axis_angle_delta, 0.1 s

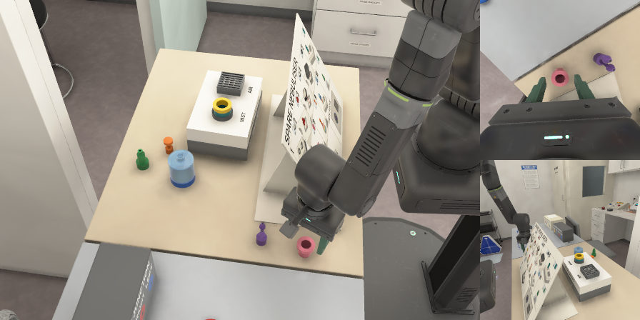R 379 211 853, 0 0 -100, 85 -53 0, 57. Base. Camera 511 755 1737, 1 -65 -76, -100 -3 1

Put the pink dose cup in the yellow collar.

position: 0.0 0.0 -1.1; rotation: -0.31 -0.33 -0.89 0.1
base: 0.0 0.0 0.0
